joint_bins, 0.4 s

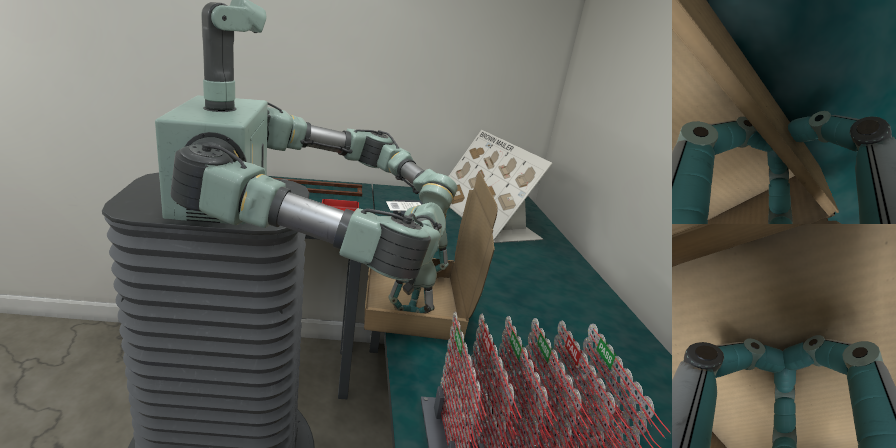R joints 80 18 -99 94 -129 94 98, 480 -44 0, 0 1 -100, -65 76 0, 0, tips 0 -6 130, 7 2 131, -4 3 131. L joints 77 25 -90 87 -140 110 112, 534 135 21, 1 12 -99, 9 99 12, 6, tips 0 12 134, 6 -9 130, -6 -9 129. Torso joints 340. Base. Camera 289 -1048 661, 0 91 -41, 100 3 7

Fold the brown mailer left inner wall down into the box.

132 129 129 132 130 132 129 42 128 128 128 128 128 128 128 128 128 127 124 130 125 129 127 130 23 128 126 127 128 128 128 129 128 128 128 128 128 128
